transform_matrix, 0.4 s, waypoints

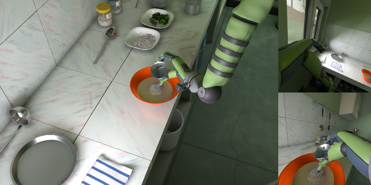R 474 -696 122, 39 -60 -70, -27 -80 54, 68, tips 15 -2 145, 23 81 144, 6 81 144. L 569 18 355, 11 -79 -60, -95 10 -31, 118, tips 15 27 141, 23 -110 144, 6 -110 144. Camera 826 -8 928, -23 -60 -77, -92 39 -3
right matrix: 0.881 -0.271 0.387 0.474 0.020 -0.797 -0.604 -0.696 0.472 0.540 -0.697 0.122; gripper: 0.068; thumb: 0.015 -0.002 0.145; index: 0.023 0.081 0.144; middle: 0.006 0.081 0.144
left matrix: -0.303 -0.946 0.111 0.569 -0.605 0.101 -0.790 0.018 0.736 -0.306 -0.603 0.355; gripper: 0.118; thumb: 0.015 0.027 0.141; index: 0.023 -0.110 0.144; middle: 0.006 -0.110 0.144

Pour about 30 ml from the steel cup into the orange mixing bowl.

right matrix: 0.966 -0.131 0.223 0.474 0.056 -0.738 -0.672 -0.696 0.252 0.662 -0.706 0.116; gripper: 0.054; thumb: 0.016 0.009 0.147; index: 0.023 0.072 0.143; middle: 0.006 0.076 0.143
left matrix: -0.305 -0.946 0.111 0.570 -0.604 0.102 -0.791 0.019 0.737 -0.308 -0.602 0.355
